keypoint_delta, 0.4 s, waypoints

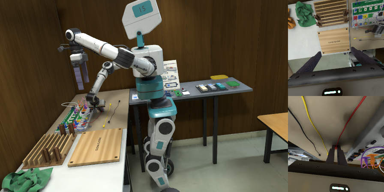R -420 664 1593, 5 70 71, -100 0 7, 11. L -360 292 1098, 0 100 0, -5 0 100, 128. Base. Camera 1481, -4 34 94, 99 10 0

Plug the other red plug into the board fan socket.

R471364488500552420512549433 L499500500 B500500500
